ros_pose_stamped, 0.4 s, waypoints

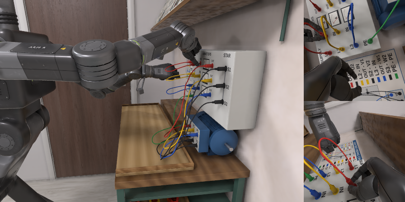R 693 34 355, 63 32 -71, 1 91 42, 2, tips 15 34 124, 16 56 126, 6 45 62, -10 43 56, -22 42 51. L 648 209 262, 74 60 -30, -67 71 -23, 10, tips 15 -29 124, 15 -65 125, 7 -44 74, -10 -40 66, -21 -39 59. Base. Camera 415 -754 418, 11 96 -28, 99 -11 -1
right_pose: {position: {x: 0.6929, y: 0.0343, z: 0.3547}, orientation: {x: 0.074, y: 0.921, z: 0.200, w: 0.326}}
right_gripper: {position: 0.0017}
right_thumb: {thumb_x: 0.0149, thumb_y: 0.0341, thumb_z: 0.1245}
right_index: {index_x: 0.0159, index_y: 0.0564, index_z: 0.1259}
right_middle: {middle_x: 0.0064, middle_y: 0.0451, middle_z: 0.0625}
right_ring: {ring_x: -0.0100, ring_y: 0.0433, ring_z: 0.0558}
right_little: {little_x: -0.0218, little_y: 0.0415, little_z: 0.0508}
left_pose: {position: {x: 0.6479, y: 0.2093, z: 0.2615}, orientation: {x: -0.360, y: 0.721, z: 0.130, w: 0.577}}
left_gripper: {position: 0.0102}
left_thumb: {thumb_x: 0.0149, thumb_y: -0.0289, thumb_z: 0.1238}
left_index: {index_x: 0.0151, index_y: -0.0646, index_z: 0.1253}
left_middle: {middle_x: 0.0067, middle_y: -0.0437, middle_z: 0.0740}
left_ring: {ring_x: -0.0095, ring_y: -0.0399, ring_z: 0.0662}
left_little: {little_x: -0.0208, little_y: -0.0394, little_z: 0.0594}
base: {forward: 0.0000, left: 0.0000, turn_left: 0.000}

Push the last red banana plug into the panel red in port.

right_pose: {position: {x: 0.6991, y: 0.0334, z: 0.3580}, orientation: {x: 0.075, y: 0.921, z: 0.200, w: 0.327}}
right_gripper: {position: 0.0001}
right_thumb: {thumb_x: 0.0155, thumb_y: 0.0457, thumb_z: 0.1210}
right_index: {index_x: 0.0183, index_y: 0.0453, index_z: 0.1217}
right_middle: {middle_x: 0.0064, middle_y: 0.0452, middle_z: 0.0632}
right_ring: {ring_x: -0.0101, ring_y: 0.0436, ring_z: 0.0556}
right_little: {little_x: -0.0214, little_y: 0.0415, little_z: 0.0508}
left_gripper: {position: 0.0101}
left_thumb: {thumb_x: 0.0156, thumb_y: -0.0282, thumb_z: 0.1238}
left_index: {index_x: 0.0150, index_y: -0.0647, index_z: 0.1251}
left_middle: {middle_x: 0.0067, middle_y: -0.0438, middle_z: 0.0741}
left_little: {little_x: -0.0206, little_y: -0.0394, little_z: 0.0595}
base: {forward: 0.0002, left: 0.0000, turn_left: 0.000}
